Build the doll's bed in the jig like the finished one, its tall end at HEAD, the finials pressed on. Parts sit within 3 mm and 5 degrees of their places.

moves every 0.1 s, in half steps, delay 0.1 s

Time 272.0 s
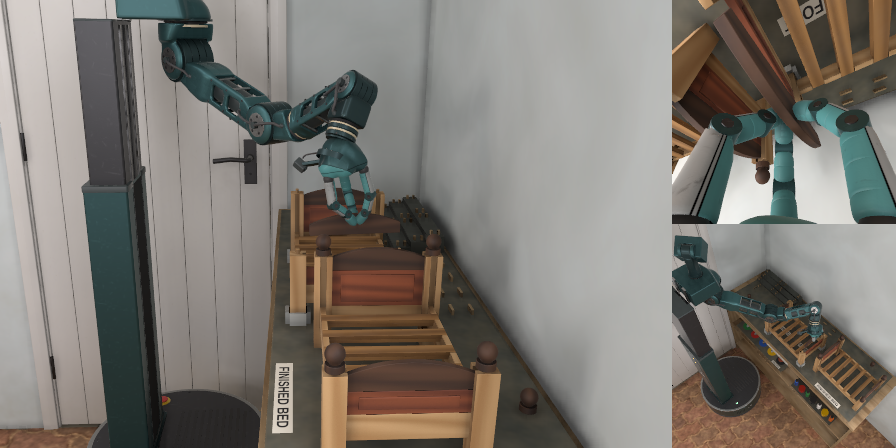C517 R511586540525597500578480559005t500493651i516509652m494503652e465547594

R496506496t500506497i488493494m510494494
R502498500498500500500
hold
R500502500
R500510500502500506500
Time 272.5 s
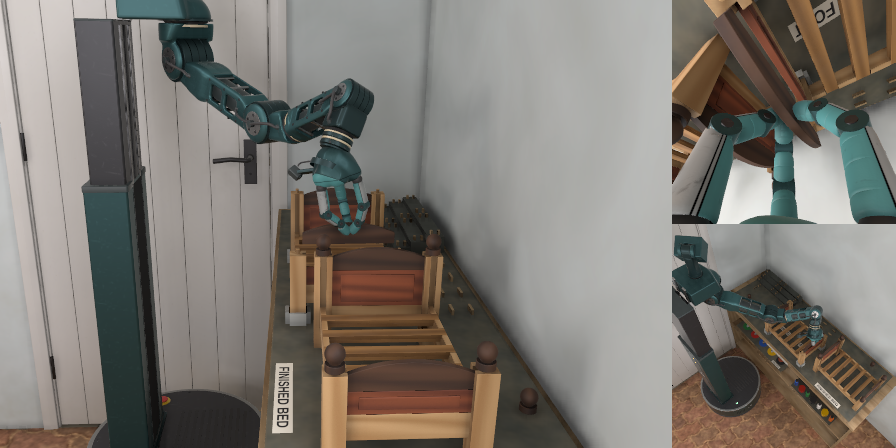C517 R509589537524597499580481557005t500493651i516509652m494503652e464547593

R502520500504500512500
R502520502m511494493
R502514502
R502510502
R502508502
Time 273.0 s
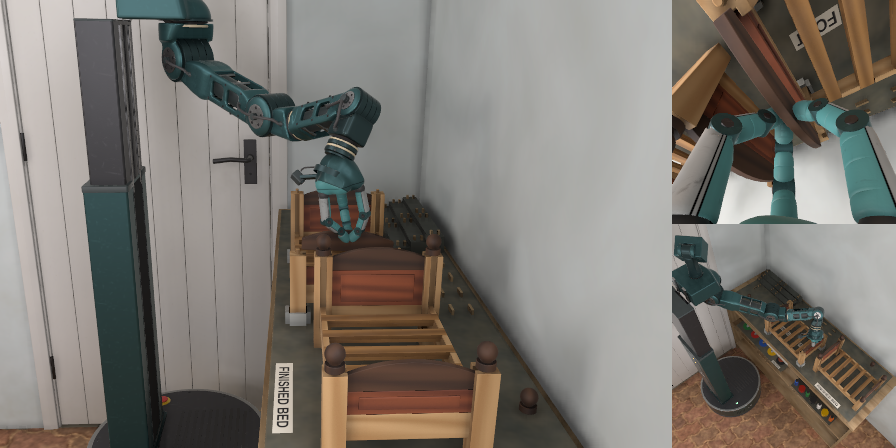C517 R509592537519598500581484556005t500493651i516509652m494503652e466543593

R504508500
R504508500500500498500
R502510500500500494500
R496512500500500492500
R496508500500500494500
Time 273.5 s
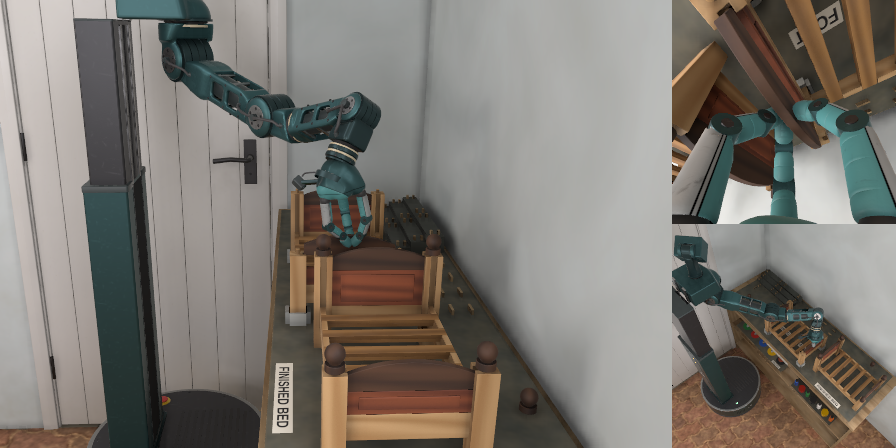C517 R510595537521598500581482556005t500493651i516509652m494503652e465544593

hold
hold
R500512500
R498522502502500502500
R498524502
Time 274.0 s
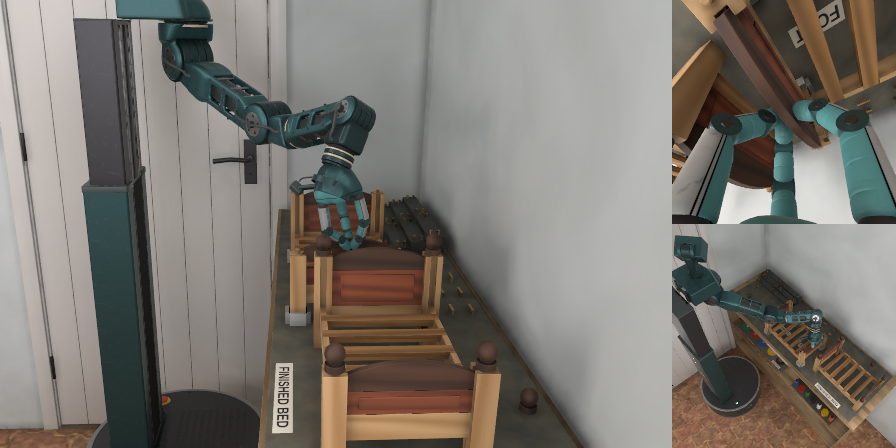C517 R509597537524597500580480556005t500493651i516509652m494503652e464547593

R500518500
R500512500
hold
hold
hold
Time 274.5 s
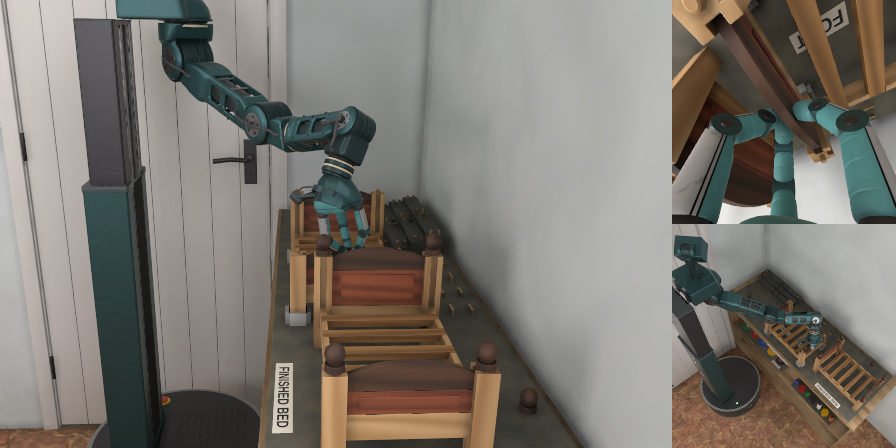C517 R509601537523597501580480556005t500493651i516509652m494503652e464547593

hold
Rt500503498i494496497m505497497
Rt500499500i499500500m501500500
Ri501500500m499500500
Rt500498500i501501500m499501500
Rt500498500i501501500m498501500
Rt500497500i502501500m498501500
Rt500490501i507504500m488507500
Rt500487501i509505500m486508500
Rt500489501i506503500
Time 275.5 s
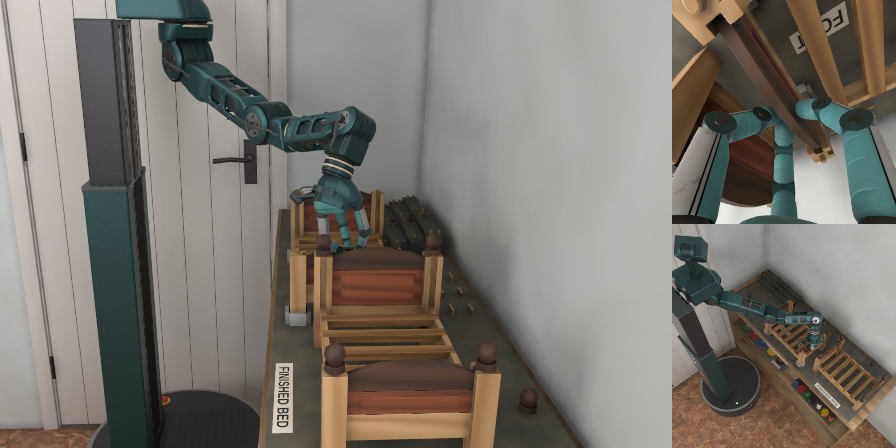C517 R509601537523597501580480556013t500488651i519511653m491505652e464547593

Ri501501499m494503500
Ri498499500
Ri497498500
Ri497498500
hold
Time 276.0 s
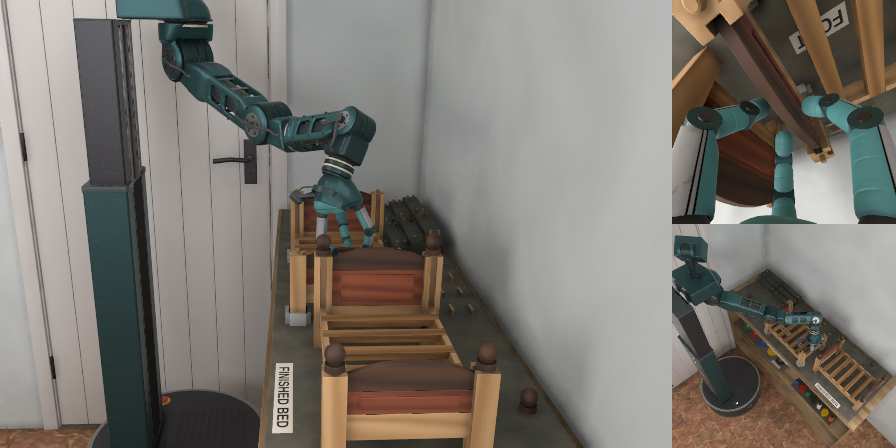C517 R509601537523597501580480556035t500475653i524514653m478513652e464547593

hold
R500496500
R500484500e500486500
R500468500e500470500
R500454500e500460500
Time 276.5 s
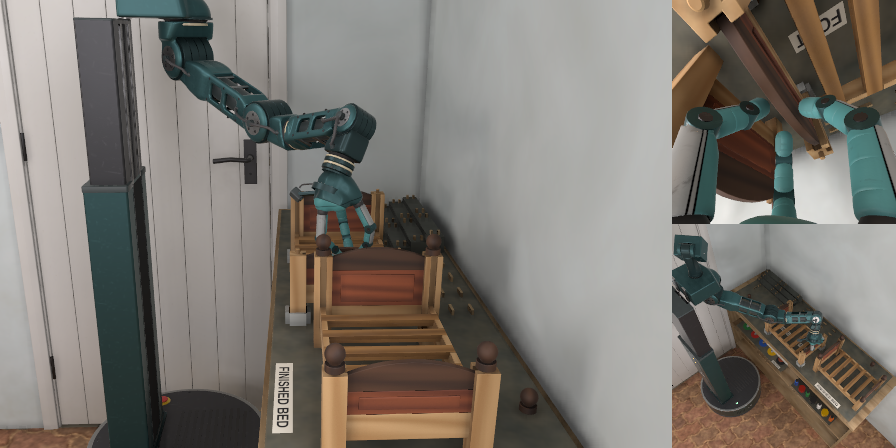C517 R509599537523597501580480556033t500475653i522513652m478513652e464546593

R498452500e500460500
R500458500e500462500
R500466500e500466500
R500466500e500466500
R500466500e500466500
